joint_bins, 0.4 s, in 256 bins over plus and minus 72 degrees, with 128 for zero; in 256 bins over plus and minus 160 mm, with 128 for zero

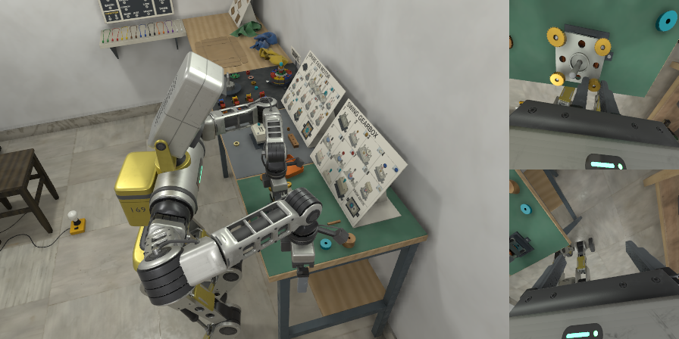R joints -19 128 34 105 -53 89 -147, 380 -309 292, 0 0 -100, 0 -100 0, 110. L joints 86 29 -82 119 -90 97 101, 342 65 128, 0 0 -100, 19 -98 0, 21. Torso joints 388. Base. Camera 309 -805 1055, -3 74 -67, 100 0 -5

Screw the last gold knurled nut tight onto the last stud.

128 128 128 128 128 128 128 255 128 128 129 128 128 128 42 0 128 128 128 128
